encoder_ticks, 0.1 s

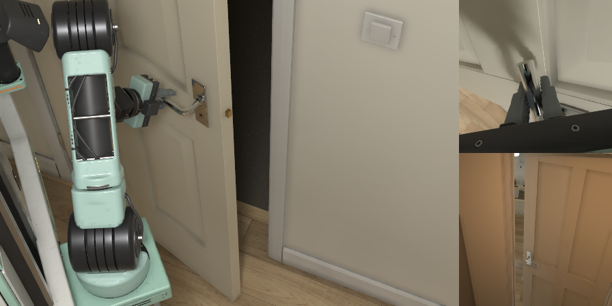R joints -71 34 8 135 62 -54 69, 461 291 1006, 76 33 -56, 46 34 82, 16. Torso joints 743. Camera 224 -869 2385, 18 56 -81, 93 -35 -3
1238,2440,2137,3587,2750,1436,2830,16,743

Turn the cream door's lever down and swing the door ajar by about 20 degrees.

1223,2422,2171,3625,2768,1414,2914,0,742
